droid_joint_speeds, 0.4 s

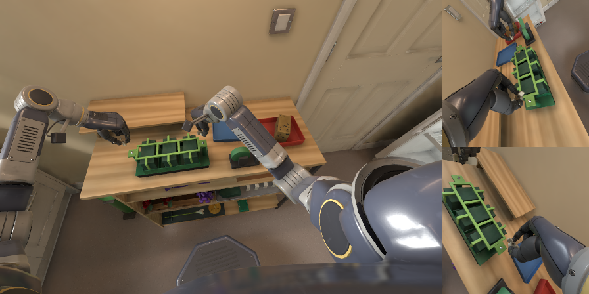R joints 20 36 -46 100 21 -86 13, 520 -66 181, 0 0 -100, 93 38 0, 4, tips 15 32 124, 16 58 125, 6 44 66, -10 41 59, -21 40 53. L joints 41 61 -56 64 84 -90 -69, 551 214 184, 0 0 -100, -13 99 0, 3, tips 15 -32 125, 16 -58 126, 7 -43 67, -10 -41 59, -22 -40 54. Torso joints 645. Base. Head -16 56. Camera 102 -19 694, 53 -15 -83, -27 -96 0

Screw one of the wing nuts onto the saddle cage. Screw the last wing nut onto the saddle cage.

[0.05, -0.17, -0.05, -0.07, -0.10, 0.19, -0.07, 1.00, 0.000, 0.000, 0.000, 0.000, 0.000, 0.000, 0.000, 0.000, 0.000, 0.000, 0.000, 0.000, 0.000, 0.000, 0.000, -0.02, -0.12, -0.03, -0.08, -0.07, 0.09, -0.13, 1.00, 0.000, 0.000, 0.000, 0.000, 0.000, 0.000, 0.000, 0.000, 0.000, 0.000, 0.000, 0.000, 0.000, 0.000, 0.000, 0.000, 0.000, 0.000, 0.000, 0.00, 0.00]
